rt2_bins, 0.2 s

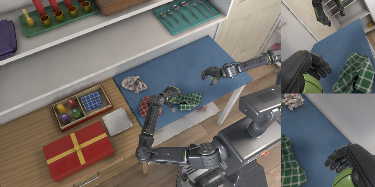R 451 -114 1003, 0 0 -100, 98 19 0, 45, tips 15 17 124, 21 77 125, 4 77 125, -13 77 122, -27 80 110. L 475 107 942, 8 -32 -94, -33 88 -33, 40, tips 15 -20 125, 21 -75 125, 4 -74 125, -13 -75 122, -27 -77 109. Base. Camera -128 622 2206, 49 -23 -84, -47 -88 -4

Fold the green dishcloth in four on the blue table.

0 128 128 128 128 128 128 136 128 128 128 128 128 128 128 128 128 128 128 128 128 128 128 129 127 121 121 122 102 149 128 128 128 128 128 128 128 128 128 128 128 128 128 128 128 128 128 128
